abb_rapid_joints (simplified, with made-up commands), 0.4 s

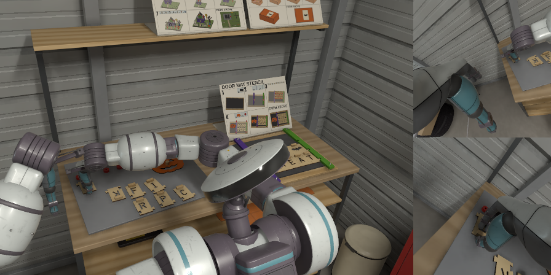R joints 128 -4 -89 77 56 -83 79, 785 324 34, 0 0 -100, 100 8 0, 22, tips 22 37 153, 30 79 154, 5 80 154. L joints 29 85 60 130 90 -110 46, 455 476 303, 0 1 -100, -97 -26 0, 119, tips 21 14 152, 30 -130 154, 6 -130 154. Torso joints 281. Base. Camera -449 439 1021, 75 -40 -53, -44 -90 6
T_ROB_R: MoveAbsJ [128.3,-4.4,-89.3,77.3,55.6,-83.1,79.0], v10, fine, tool0;
T_ROB_R: g_MoveTo 22.3;
T_ROB_R: Set_thumb [21.5,36.6,152.9];
T_ROB_R: Set_index [29.5,78.8,154.2];
T_ROB_R: Set_middle [5.5,79.7,154.2];
T_ROB_L: MoveAbsJ [28.7,85.1,60.1,129.6,90.0,-110.4,46.1], v10, fine, tool0;
T_ROB_L: g_MoveTo 119.0;
T_ROB_L: Set_thumb [21.4,13.5,151.9];
T_ROB_L: Set_index [29.9,-129.6,153.6];
T_ROB_L: Set_middle [5.8,-130.1,154.5];
Set_torso [281.4];
Set_base [0.0,0.0,0.0];

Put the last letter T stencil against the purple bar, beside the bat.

T_ROB_R: MoveAbsJ [128.1,-4.5,-89.4,77.2,55.6,-83.0,79.0], v10, fine, tool0;
T_ROB_R: g_MoveTo 14.6;
T_ROB_R: Set_thumb [21.5,40.6,152.9];
T_ROB_R: Set_index [29.5,75.2,154.3];
T_ROB_R: Set_middle [5.5,75.7,154.2];
Set_base [0.0,0.1,0.0];
